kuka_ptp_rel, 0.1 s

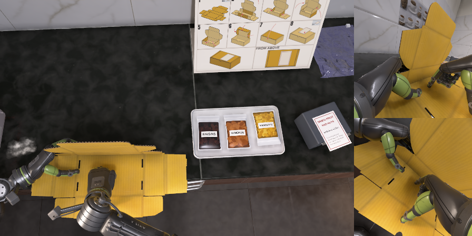R joints 53 8 -64 91 26 -86 53, 499 59 866, -7 1 -100, 97 23 -6, 72, tips 15 -12 123, 15 105 124, 6 43 74, -10 40 66, -21 39 60. L joints 23 30 -20 79 108 -40 -26, 569 142 894, 13 -86 -49, -89 12 -44, 57, tips 15 -11 124, 21 -82 125, 4 -83 125, -13 -84 122, -28 -85 109. Torso joints 420. Base. Camera 404 -177 1842, 33 2 -94, 9 -100 1

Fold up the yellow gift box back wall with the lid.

R: GRIP(57.2)
L: PTP_REL {A1 0.50, A2 -0.93, A3 0.35, A4 -2.15, A5 0.82, A6 -1.39, A7 -1.97}
L: GRIP(57.2)
L: SET_index({index_x -0.2, index_y -1.4, index_z 0.0})
